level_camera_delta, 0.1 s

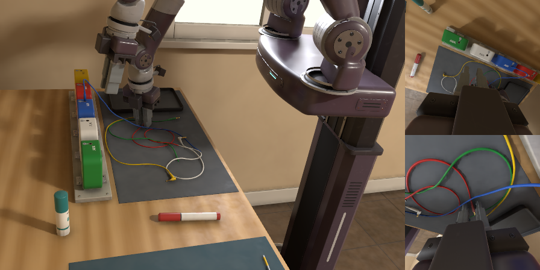R -109 588 1086, 7 98 18, -93 0 37, 18. L -169 389 874, -18 98 -7, -50 -3 86, 18. Camera 602, 6 49 87, 99 -11 0

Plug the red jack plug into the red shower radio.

R500501500499500499482 L500500500
